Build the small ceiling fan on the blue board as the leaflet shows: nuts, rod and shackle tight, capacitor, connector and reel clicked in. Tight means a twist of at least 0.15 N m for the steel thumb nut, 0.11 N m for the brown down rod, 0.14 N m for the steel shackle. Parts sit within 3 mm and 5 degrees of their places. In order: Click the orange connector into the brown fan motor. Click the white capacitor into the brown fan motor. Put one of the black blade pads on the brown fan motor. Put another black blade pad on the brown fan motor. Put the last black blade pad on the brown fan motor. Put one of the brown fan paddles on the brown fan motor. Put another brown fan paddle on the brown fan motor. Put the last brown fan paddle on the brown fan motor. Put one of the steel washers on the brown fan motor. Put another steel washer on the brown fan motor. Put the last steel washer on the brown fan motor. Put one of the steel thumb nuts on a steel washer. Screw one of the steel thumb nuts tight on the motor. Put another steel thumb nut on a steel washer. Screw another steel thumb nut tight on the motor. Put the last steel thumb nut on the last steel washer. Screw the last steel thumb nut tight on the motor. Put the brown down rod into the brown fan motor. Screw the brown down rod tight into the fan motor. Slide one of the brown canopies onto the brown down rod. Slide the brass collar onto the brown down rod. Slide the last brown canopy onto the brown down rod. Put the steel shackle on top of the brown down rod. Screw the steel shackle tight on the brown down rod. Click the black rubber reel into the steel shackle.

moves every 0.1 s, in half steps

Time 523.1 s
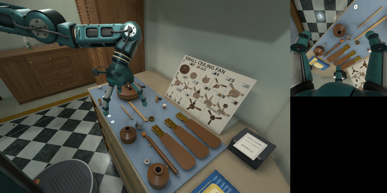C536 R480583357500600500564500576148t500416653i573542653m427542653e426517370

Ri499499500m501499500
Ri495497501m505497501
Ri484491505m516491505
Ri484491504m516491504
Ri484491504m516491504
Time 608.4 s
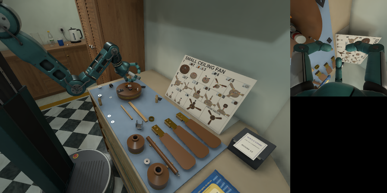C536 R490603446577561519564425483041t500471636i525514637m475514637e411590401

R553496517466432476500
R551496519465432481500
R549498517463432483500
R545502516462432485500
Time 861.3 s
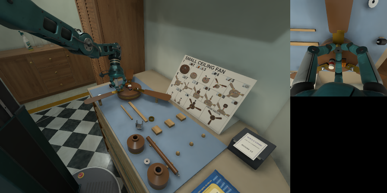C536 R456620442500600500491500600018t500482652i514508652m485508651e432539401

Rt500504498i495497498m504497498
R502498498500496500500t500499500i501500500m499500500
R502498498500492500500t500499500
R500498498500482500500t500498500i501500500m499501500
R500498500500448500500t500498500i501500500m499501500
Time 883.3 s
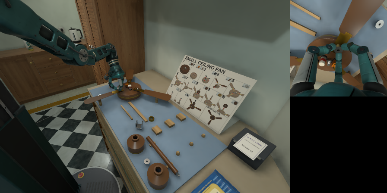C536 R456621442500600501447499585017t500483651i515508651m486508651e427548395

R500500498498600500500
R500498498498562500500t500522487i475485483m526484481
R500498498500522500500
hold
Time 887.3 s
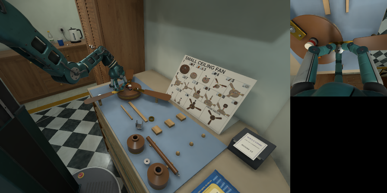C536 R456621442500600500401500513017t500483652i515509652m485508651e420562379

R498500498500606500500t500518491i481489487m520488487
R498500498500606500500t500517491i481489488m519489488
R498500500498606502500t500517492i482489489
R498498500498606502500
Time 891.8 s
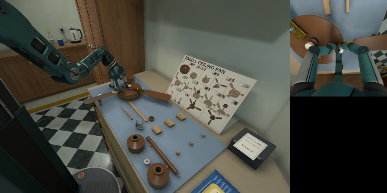C536 R457621442500600501401500513017t500483652i515509651m486508651e420562378

R498500498498606500500
R498500498498606502500
R498500500500606502500
R498500500500606500500
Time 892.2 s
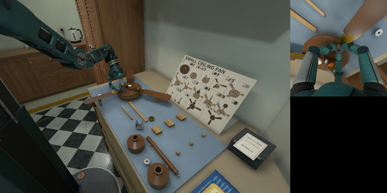C536 R457621442500600501439500579017t500483652i516509651m486508651e425551392

R498500500500606500500
R498500500500598502500
R498498500498562502500
R498498500498524502500
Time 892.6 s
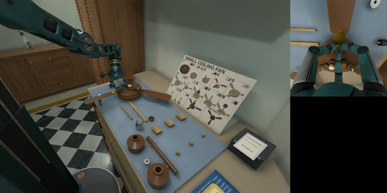C536 R457621441500600499492501600017t500484652i516509651m486508651e432539402

hold
hold
R498498500502496500500t500514493i484490490m516491490
R498498500502494500500t500505498i494496497m506497497
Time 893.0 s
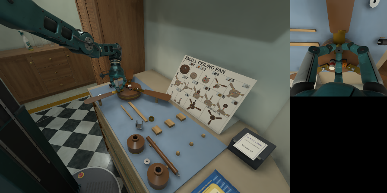C536 R457621441500600500491500600018t500483652i516509651m485509651e433538402

R498498500500490500500t500499500i501500500m499500500
R498498500500488500500t500499500
R498498502502488500500t500498500i501501500m499500500
R498500502502484500500t500498500i502501500m499500500
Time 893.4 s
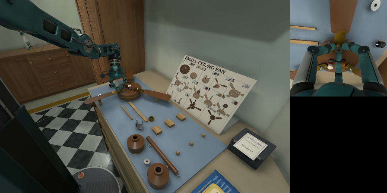C536 R456620442500600500484500599023t500480652i517510652m483510652e432540401

R500500502500452500500t500496499i503502499m498501499
R500500500500416500500i502501500m498501499
R498500500500398498500
R500500498502394498500t500498501i501501501m498501501
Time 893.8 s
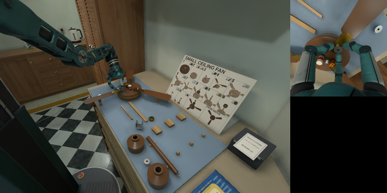C536 R456620442500600500430500572028t500477651i520511651m481511651e426550394

R500500498502394500500m498501501
R501500496500394500500i501501501
R502500498500394498500
R500500500502394498500
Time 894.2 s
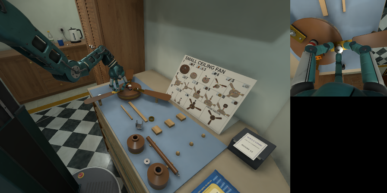C536 R456620442499600500401499511031t500476653i521512652m480512652e420561380

R500500500502394500500
R500500498500392500500
R500500498500394500500t500499500
R500500498502402500500
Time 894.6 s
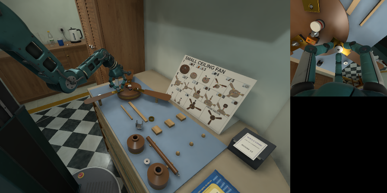C536 R456620442500600499428499431032t500475653i521512653m479512652e420566369

R502500500502438500500
hold
hold
R500502500500500500500
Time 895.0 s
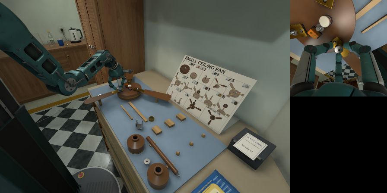C536 R456620442500600500442500419032t500475653i521512653m479512652e420567367

hold
R500500498
Rt500503500i497499500m502499500
R500500498500502500500t500509500i496497500m507496500
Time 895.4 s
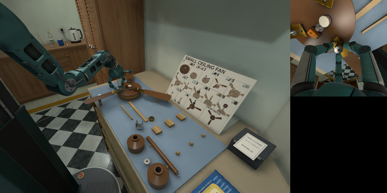C536 R456620442500600500442500419029t500477653i520511653m480511652e420567367

R500500500500504500500t500510500m506497500
R500500500500504500500t500505500i495497500
R500500500500506500500t500500499i495497500m499500500
R500502498500510500500t500506497i495497497m506497497
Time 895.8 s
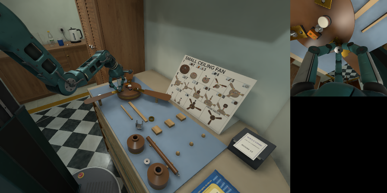C536 R456620442500600500439500421022t500481653i516509653m483510653e420567367

R500502500500518500500t500515493i486492491m517490491
R500502500500550502500t500520490i480488486m523487486
R498502498498586502500
R498502498498604500500t500519490i478487486m522487486
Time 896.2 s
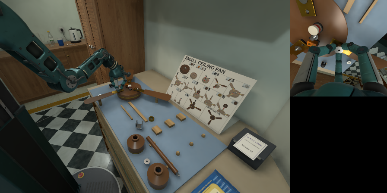C536 R456621442499600500410499455018t500484652i515509652m485509652e420566370

R498502498500606498500t500522489i476486484m524485484
R498502498500606500500t500524487i473484481m527484481
R498500498498606500500t500525486i472484480m528483480
R498500500498608500500t500524486
